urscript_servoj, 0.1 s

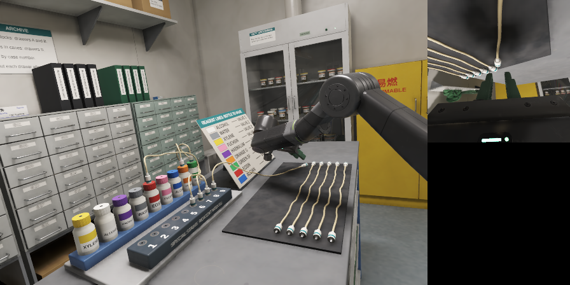R joints 28 62 44 -49 79 -78, 590 -511 61, -34 -66 -67, 88 -47 0, 23. Torso joints 339. Base. Camera 331 519 356, 53 -82 -19, -85 -52 -13
servoj([0.4802, 1.0898, 0.7598, -0.8543, 1.3860, -1.3554])
rq_move(203)
set_torso([0.339])
set_base([0.000, 0.000, 0.0000])

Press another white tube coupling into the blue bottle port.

servoj([0.5032, 1.1272, 0.7378, -0.8535, 1.3896, -1.3334])
